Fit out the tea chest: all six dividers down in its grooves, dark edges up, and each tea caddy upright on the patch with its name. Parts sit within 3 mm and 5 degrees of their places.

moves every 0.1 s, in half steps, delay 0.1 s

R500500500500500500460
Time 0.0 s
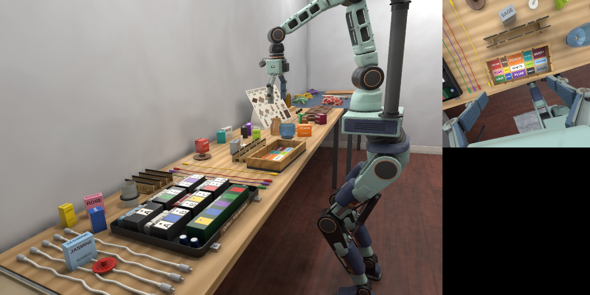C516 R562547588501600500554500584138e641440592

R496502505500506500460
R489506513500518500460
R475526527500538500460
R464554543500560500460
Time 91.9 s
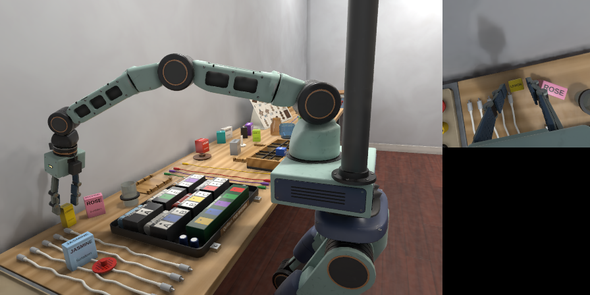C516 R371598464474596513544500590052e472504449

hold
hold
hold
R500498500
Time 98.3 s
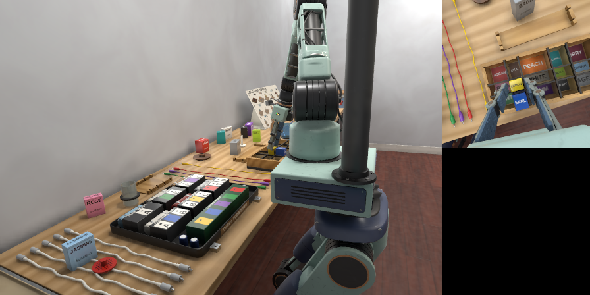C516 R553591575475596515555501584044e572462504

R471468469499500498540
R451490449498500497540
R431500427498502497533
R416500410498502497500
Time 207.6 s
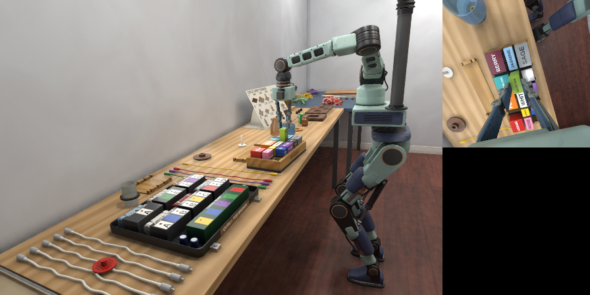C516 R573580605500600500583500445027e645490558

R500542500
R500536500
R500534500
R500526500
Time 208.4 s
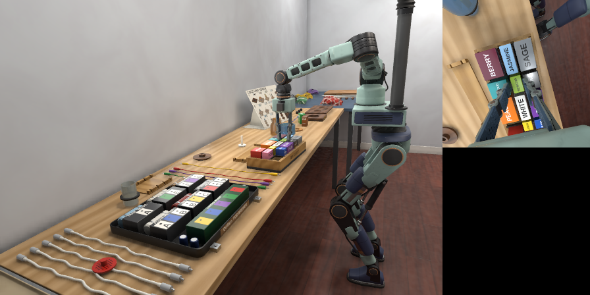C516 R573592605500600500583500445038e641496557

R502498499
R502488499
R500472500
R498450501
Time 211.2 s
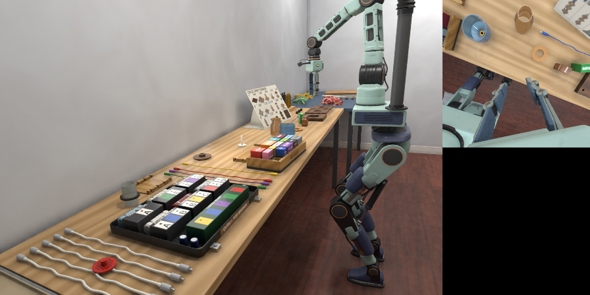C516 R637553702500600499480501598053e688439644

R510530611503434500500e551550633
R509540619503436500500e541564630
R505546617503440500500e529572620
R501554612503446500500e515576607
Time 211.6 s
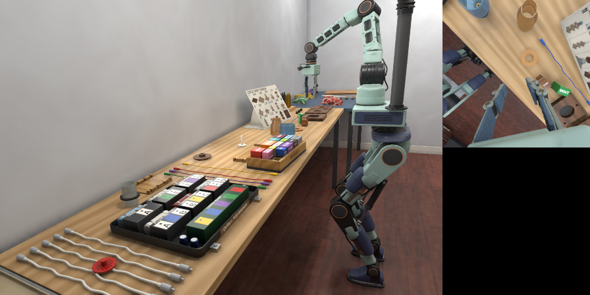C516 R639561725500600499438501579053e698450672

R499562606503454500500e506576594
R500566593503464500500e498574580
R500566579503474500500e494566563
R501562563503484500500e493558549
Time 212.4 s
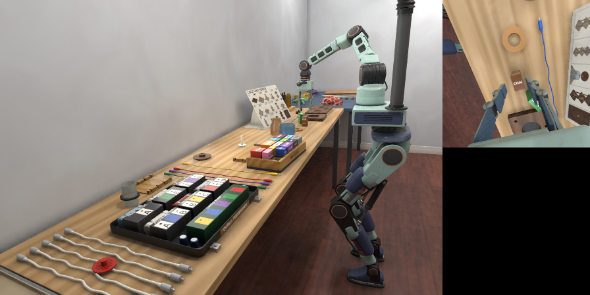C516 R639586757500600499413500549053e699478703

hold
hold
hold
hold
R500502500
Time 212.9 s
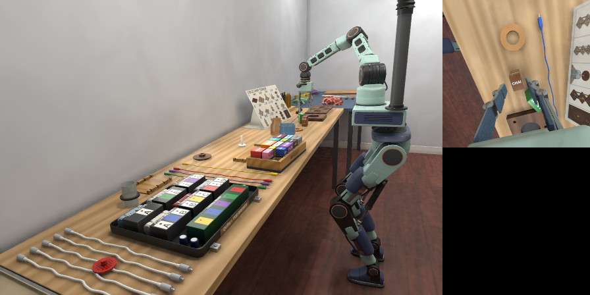C516 R639587757500600500413500549053e698480704

R502514503
R505526507
R502534506
R501534502
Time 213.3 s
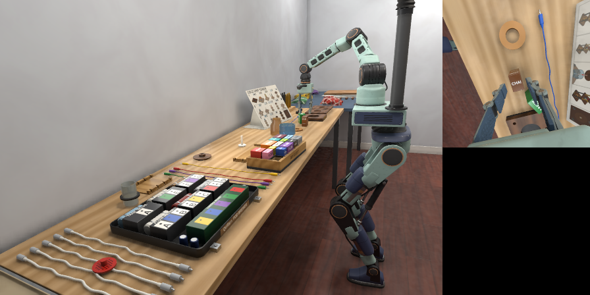C516 R640591758500600500413500549053e698481705

R500526500
R500516500500498500474
R500508500
hold
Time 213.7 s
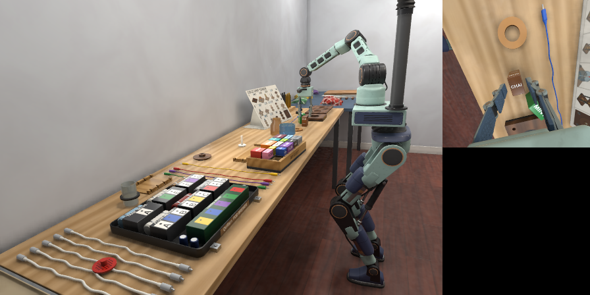C516 R640596758500600500412500548050e698484707

hold
hold
hold
R500496500
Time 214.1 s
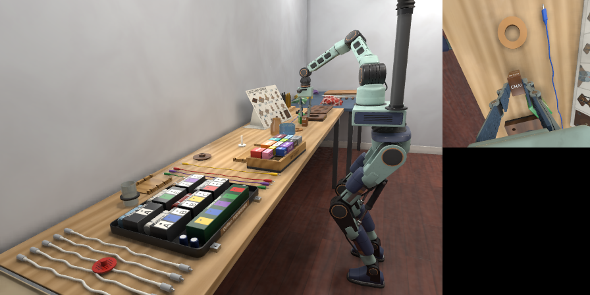C516 R640596758500600500412500548033e698484707

R500482500500500500504
R500464500
R500434500
R498406497500502500500e508458473
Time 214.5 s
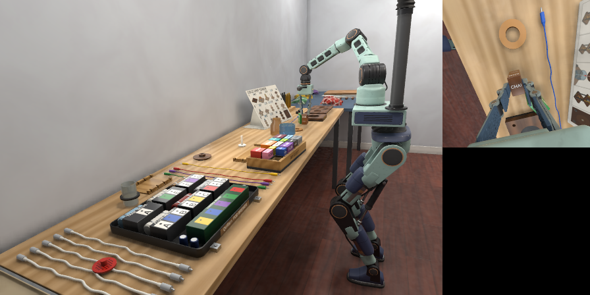C516 R640591758500600500412500548033e698482706

R490392483499506498500e505450465
R481398462499510498500e497444458
R464422435500516500500e488442452
R451450410500524500500e480444451
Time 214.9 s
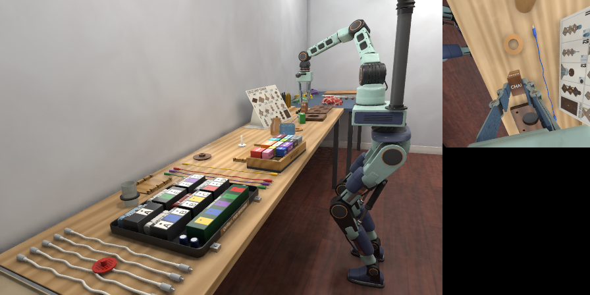C516 R638571754500600500414500552033e699471698

R443478396497528500500
R438494389497530500500
R438500389498530501500
R439500386498530501500
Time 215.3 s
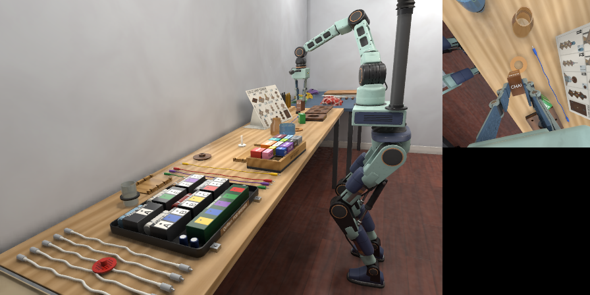C516 R626564733500600500426500568033e692460687

R439500386498530501500e462470461
R440500388498530501500e460476465
R440498388498530501500
R437498388498530501500
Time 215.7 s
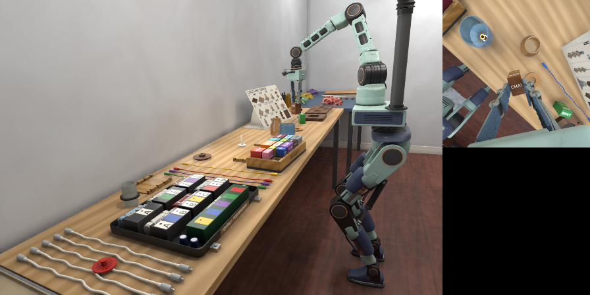C516 R611564705500600501446500584033e683452678

R437500388498530501500
R439500386498530501500
R440500388497530500500e454496476
R439500386498530501500e452502480
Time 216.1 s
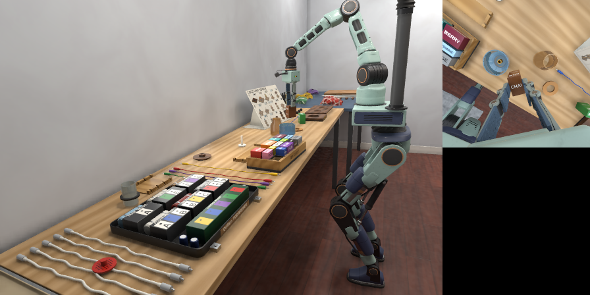C516 R599564684500600501464499593033e672448669

R440500388498530501500
R440498388498530501500
R440498388498530501500
R440500388498530501500
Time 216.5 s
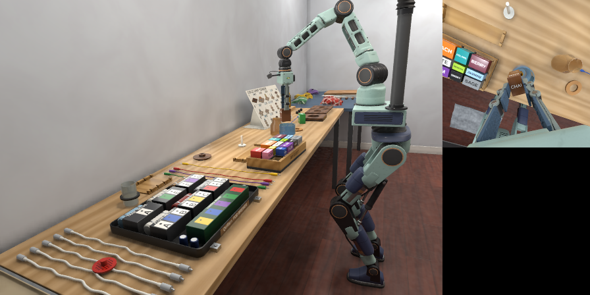C516 R586564659501600501486499599033e660449664

R439500386498530501500
R439500386498530501500e434522473
R439500386498530501500
R439500386498532501500
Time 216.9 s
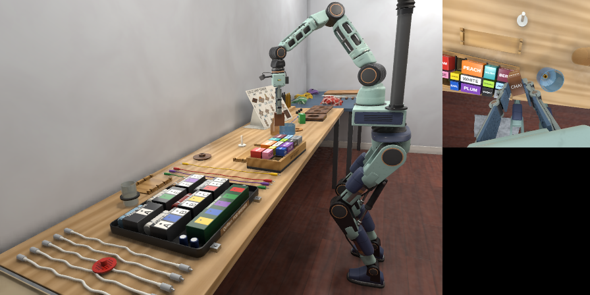C516 R571564632501600500512500599033e646453657

R440500388500530503500
R440500388500530503500
R440500388498530501500e436540445
R440502388498530501500e437546442
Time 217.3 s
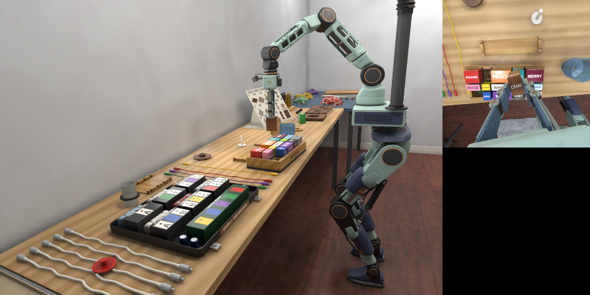C516 R557564607501600500534499594033e631459646

R444518397500528503500
R452534409500524503500
R465540434498518501500
R477538460498510501500
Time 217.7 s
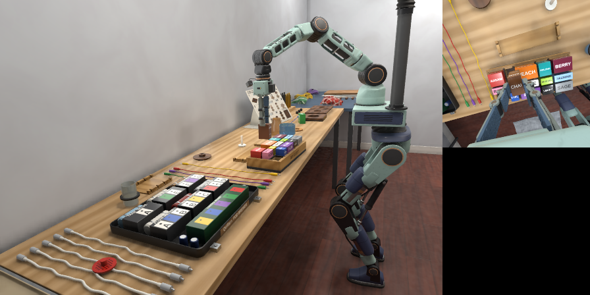C516 R546569586501600500552499586033e617471632

R488522484
R498508497500502503500
R501498502
hold
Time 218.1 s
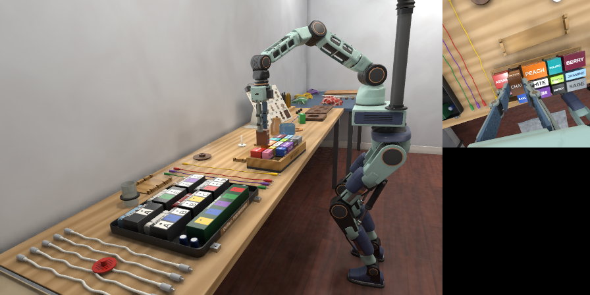C516 R544573583500600500555500584033e613475628

hold
hold
R498516501500498497500
R498532501499498496500
R498546501
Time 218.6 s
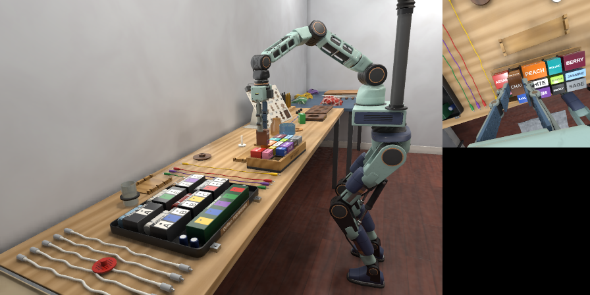C516 R544574583501600500554500584033e613476628

R500548500
R500546500
R500538500
R500534500e488520504
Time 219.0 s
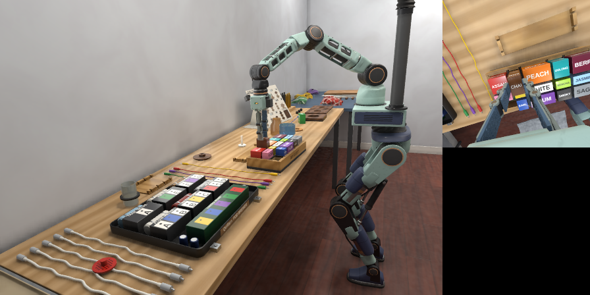C516 R544584583502600500554499584033e610480628

R500532500
R500524500
R500512500500500500511
hold
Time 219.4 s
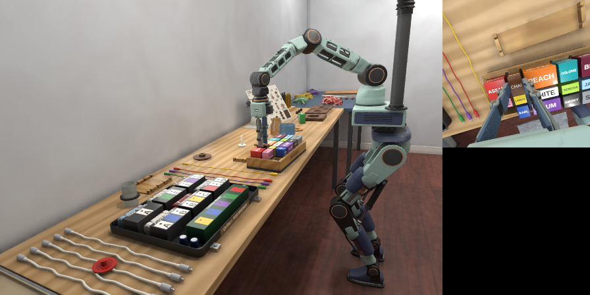C516 R544591583502600500554499584033e608484628

hold
hold
R500498500
R501484502
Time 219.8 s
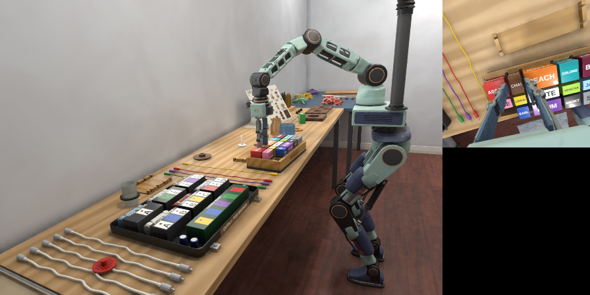C516 R544592583502600500554499584045e608484628

R504466509500502500514
R514448530500504500500
R524444551500508500500
R537462579500512500500
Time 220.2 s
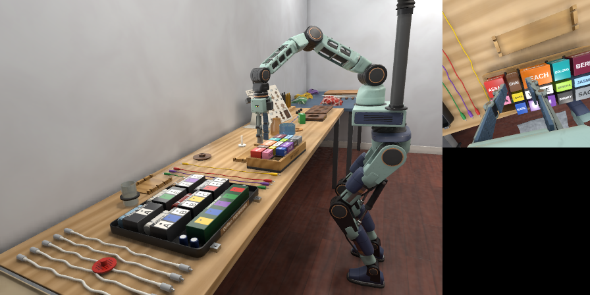C516 R545585586502600500555499583057e611479630

R547486601499514498500
R553498612499516498500e549452566
R555500618500518500500e552456563
R556500617502518499500
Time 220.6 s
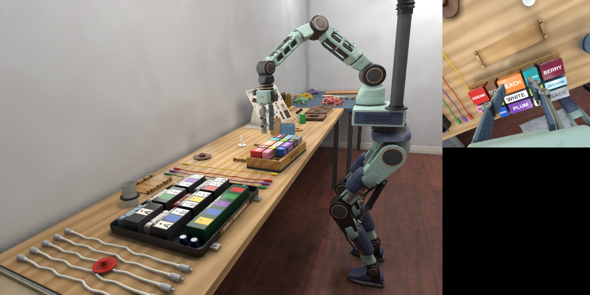C516 R555580606501600499564500577059e621467642

R556500617500516497500
R555500618502516499500
R555500618500518500500
R553500617500518500500e553478541
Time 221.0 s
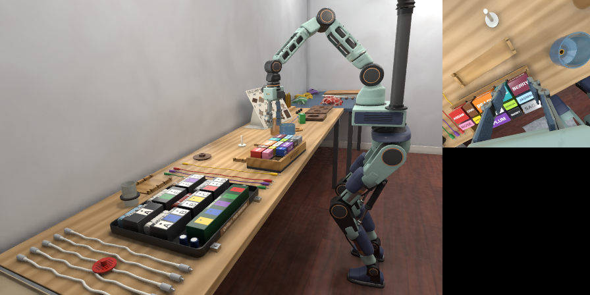C516 R567580632501600499573500568059e634458653

R555500618502516499500e551482540
R555500618502516499500e549486534
R555500615502518499500e546488531
R557500619502518499500
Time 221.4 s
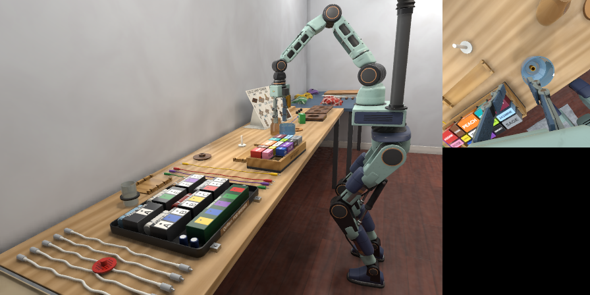C516 R578580654501600499580500560059e646454661

R556500617502516499500
R556500617502516499500
R553500617500518500500
R553500617500518500500
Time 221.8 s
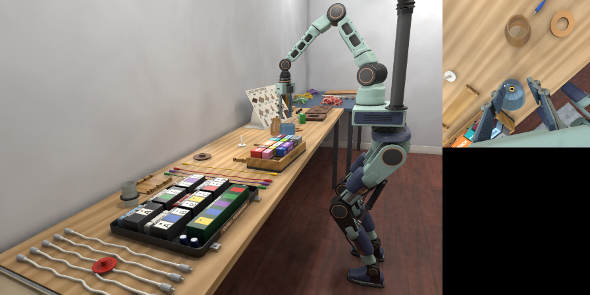C516 R592580683501600499588500547059e656452667

R556500617502516499500e532510538
R556500617502516499500e531514540
R556500617502518499500e528516539
R555500615502518499500
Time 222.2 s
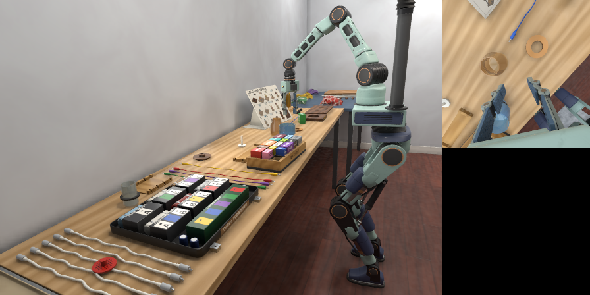C516 R604580708500600499594500535059e663454676

R556500617502518499500
R555500618503516500500
R555500615503516500500
R555500615502518499500e522538548
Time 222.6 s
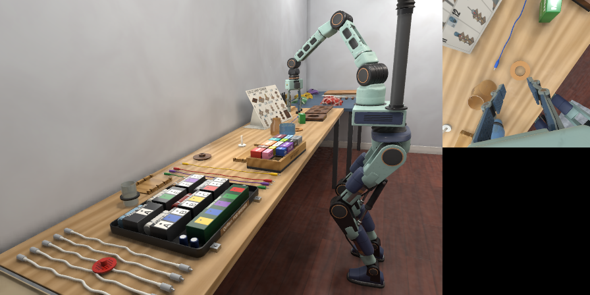C516 R616580734500600499597500522059e668460685

R556500617502518499500
R556502617501516502500
R553502612501516502500
R551512606502516499500
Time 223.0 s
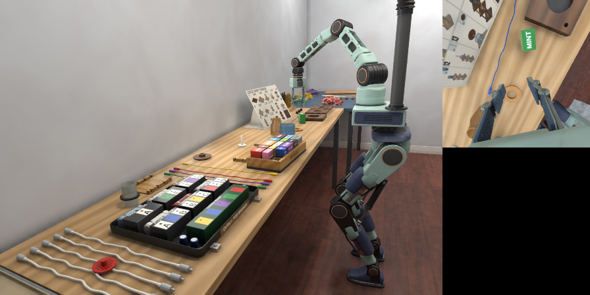C516 R629580759500600499600500510059e673469696

R546524595502514499500
R533534570503510500500
R520536542503506500500
R508522519
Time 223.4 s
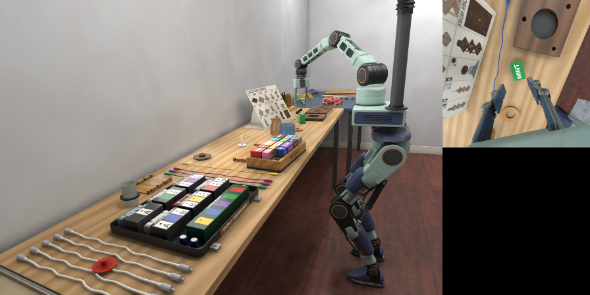C516 R638585779499600498600501499059e674483706

hold
hold
hold
R503514508502502499500
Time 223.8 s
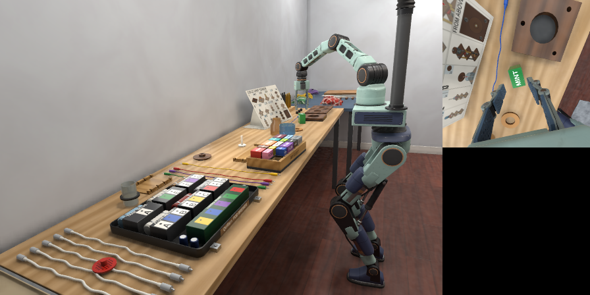C516 R640587781500600499600500498059e674486708

R506528513503502498500
R506536508
R502532503
R500526500e507512507
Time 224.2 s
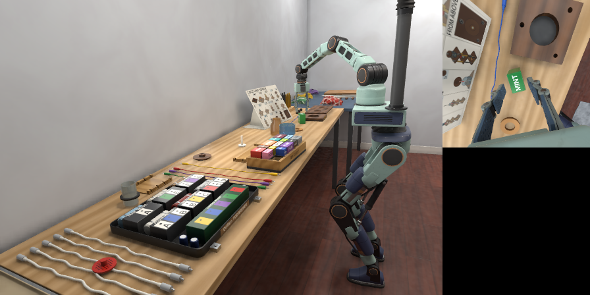C516 R640592783501600500600499497059e673488709

R500516500501500502474
R500506500
R500502500500500500500
hold
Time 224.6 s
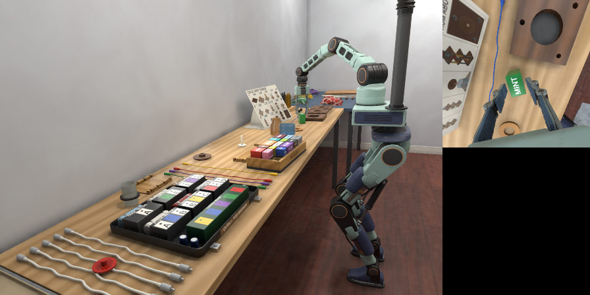C516 R641596783500600501600500497046e674490710

hold
hold
R500498500
R500484500500500500504
R500462500
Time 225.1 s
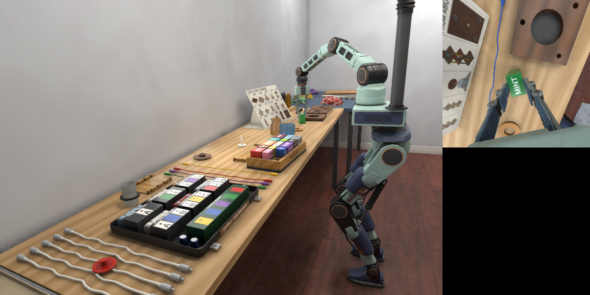C516 R641596783500600501600500497039e674490710

R500428500
R499404496
R498408480500502500500
R496430456499504498500
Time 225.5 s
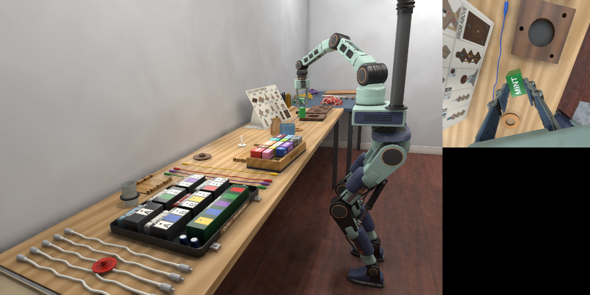C516 R641582783500600501600500497039e675483706

R494460423497506500500
R491484394498506501500
R488496373500508500500
R485498368497508500500e507430427
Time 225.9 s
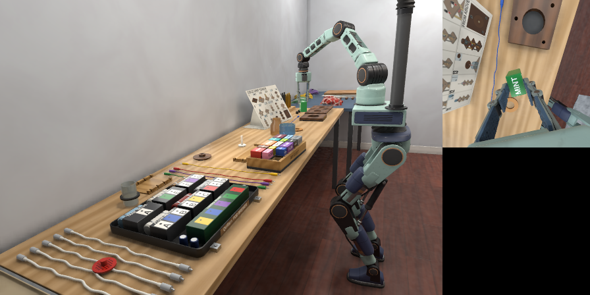C516 R639572767500600501600500493039e676467695

R483500365497508500500e505442428
R480502365497508500500e500446424
R477500364497508500500e494452426
R473500365497508500500e494458426
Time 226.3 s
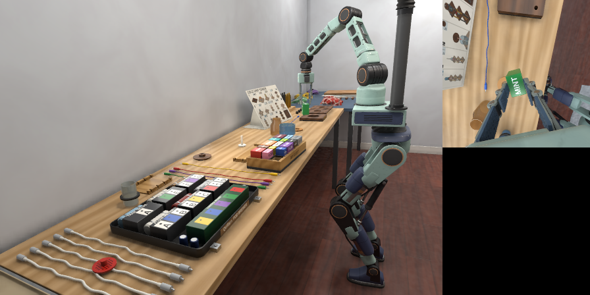C516 R635572738500600502599500487039e677453677

R470500364497510500500
R469500367497510500500
R467500367496508501500
R465500368496508501500
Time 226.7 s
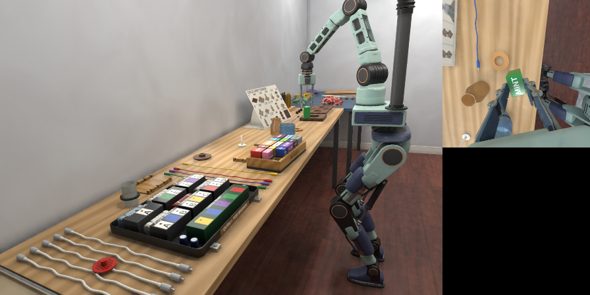C516 R629572709501600502598500480039e675444660

R462498370498508501500
R457498366498508501500
R456500369497508500500
R453500369497508500500
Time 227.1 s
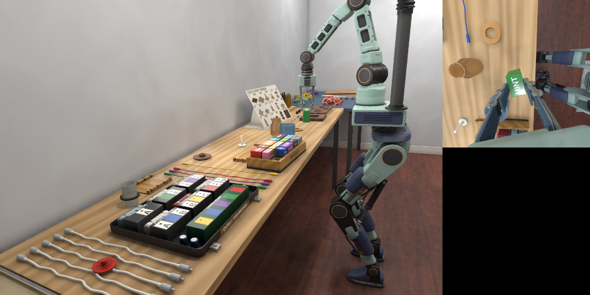C516 R621572680500600502597500474039e674440646

R450500371497508500500
R446500372497510502500
R443500371497510502500
R441500372497508500500e460510506
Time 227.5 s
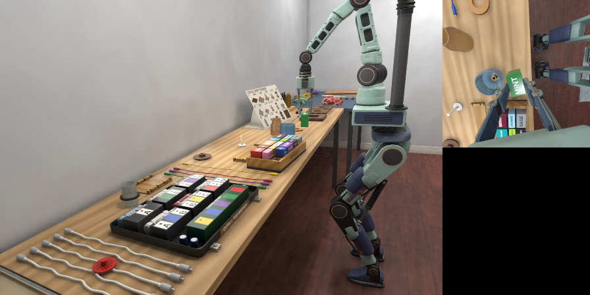C516 R611572652501600502594500467039e671440640

R441500375497508500500e448514513
R436500376497508502500
R434500373497508502500
R433500378498510501500
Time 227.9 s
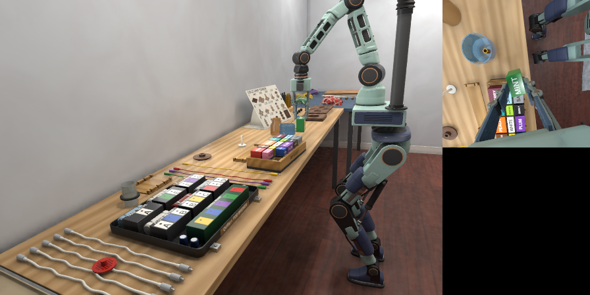C516 R598572625501600501592500461039e660443640

R432500379498510501500
R431500382498508501500e418538475
R428500382498508501500
R426500386498510501500
